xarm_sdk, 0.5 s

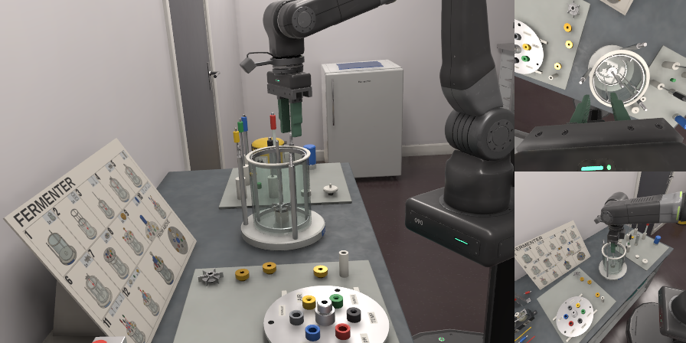R 482 -140 262, 1 0 -100, -3 -100 0, 37. Base. Camera 985 719 512, -41 -85 -32, -89 46 -8
arm.set_servo_cartesian([482.4, -140.2, 261.6, 180.0, -0.3, -2.0])
arm.set_gripper_position(289)
base.move(0.0, 0.0, 0.0)

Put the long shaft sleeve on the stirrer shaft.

arm.set_servo_cartesian([477.9, -38.9, 197.8, 180.1, -0.2, -2.5])
base.move(-0.1, 0.3, 0.0)
